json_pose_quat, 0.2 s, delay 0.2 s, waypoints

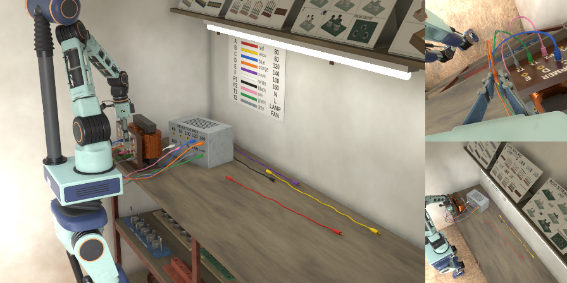R 271 342 161, 8 -3 -100, 24 97 -2, 12. Base. Camera -510 -1988 966, 43 84 -31, 89 -46 -1
{"arm": {"position": [0.271, 0.342, 0.161], "rotation": [0.041, 0.118, 0.992, -0.013], "gripper": 0.012}, "base": [0.000, 0.000, 0.000]}

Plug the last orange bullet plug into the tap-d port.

{"arm": {"position": [0.277, 0.447, 0.149], "rotation": [0.040, 0.018, 0.999, -0.003], "gripper": 0.000}}
